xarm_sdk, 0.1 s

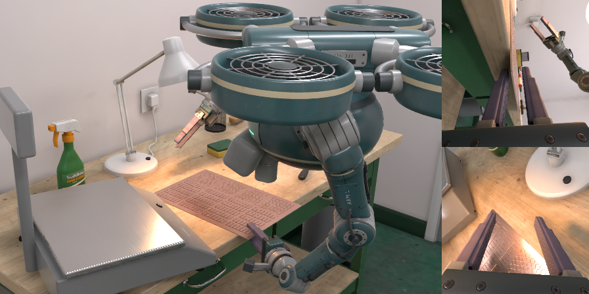R 281 -511 961, 67 35 -65, -10 -83 -55, 60. L 103 -144 853, 31 -95 0, 0 0 100, 20. Camera 322 1207 1648, -9 -92 -38, -100 9 3
right.set_servo_cartesian([280.5, -511.0, 960.7, -139.9, -31.3, -30.5])
right.set_gripper_position(636)
left.set_servo_cartesian([103.1, -143.8, 853.4, 90.1, 0.3, 17.9])
left.set_gripper_position(212)

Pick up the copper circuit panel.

right.set_servo_cartesian([276.6, -506.8, 961.7, -138.2, -29.9, -31.1])
left.set_servo_cartesian([103.5, -145.2, 852.6, 90.1, 0.2, 17.9])
